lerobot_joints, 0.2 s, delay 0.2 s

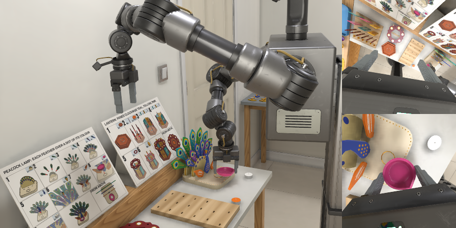R joints 69 37 -125 118 -65 -41 -113, 323 -320 813, 6 -19 -98, -97 -24 -1, 81. L joints 120 7 -111 73 -84 33 152, 584 113 1245, 0 0 -100, 0 -100 0, 110. Torso joints 856. Base. Camera 100 1225 1571, 27 -92 -29, -96 -27 -6
{"right_j1.pos": 69.3, "right_j2.pos": 37.3, "right_j3.pos": -125.1, "right_j4.pos": 117.8, "right_j5.pos": -64.6, "right_j6.pos": -41.4, "right_j7.pos": -112.9, "right_grip.pos": 74, "left_j1.pos": 120.3, "left_j2.pos": 7.1, "left_j3.pos": -111.0, "left_j4.pos": 73.0, "left_j5.pos": -83.6, "left_j6.pos": 33.5, "left_j7.pos": 152.2, "left_grip.pos": 100, "t1.pos": 856.0, "forward.pos": 0.0, "left.pos": 0.0, "turn_left.pos": 0.0}

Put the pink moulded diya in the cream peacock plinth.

{"right_j1.pos": 68.3, "right_j2.pos": 42.1, "right_j3.pos": -123.0, "right_j4.pos": 116.2, "right_j5.pos": -60.8, "right_j6.pos": -45.4, "right_j7.pos": -138.9, "right_grip.pos": 65, "left_j1.pos": 120.3, "left_j2.pos": 7.1, "left_j3.pos": -110.9, "left_j4.pos": 73.1, "left_j5.pos": -83.6, "left_j6.pos": 33.5, "left_j7.pos": 152.3, "left_grip.pos": 100, "t1.pos": 855.8, "forward.pos": 0.0, "left.pos": 0.0, "turn_left.pos": 0.0}
